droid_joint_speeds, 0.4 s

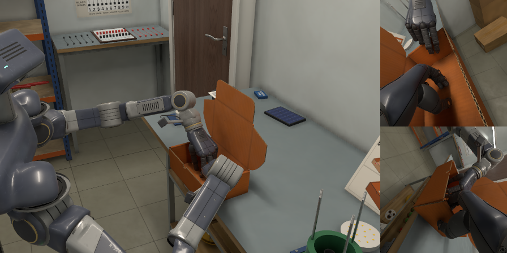R joints 48 77 -70 87 102 -63 -69, 559 -117 46, 46 17 -87, -6 99 15, 15, tips 15 35 123, 24 65 125, 6 64 124, -10 42 58, -22 41 52. L joints 22 79 -65 68 92 -78 -37, 560 29 18, 0 1 -100, -21 98 1, 26, tips 14 -26 124, 24 -66 125, 6 -68 125, -10 -40 66, -22 -39 59. Torso joints 373. Base. Camera 117 -898 727, 36 81 -47, 91 -40 0

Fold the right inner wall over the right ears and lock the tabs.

[0.00, 0.00, 0.00, 0.00, 0.00, 0.00, 0.00, 1.00, 0.000, 0.006, -0.002, -0.001, -0.004, -0.002, 0.001, -0.003, -0.003, 0.000, 0.002, -0.002, -0.001, 0.002, -0.002, 0.00, 0.00, 0.00, 0.00, 0.00, 0.00, 0.00, 0.68, 0.003, -0.003, 0.001, -0.003, 0.000, 0.002, 0.000, 0.003, 0.002, 0.000, 0.000, 0.000, 0.000, 0.000, 0.000, 0.000, 0.000, 0.000, 0.000]
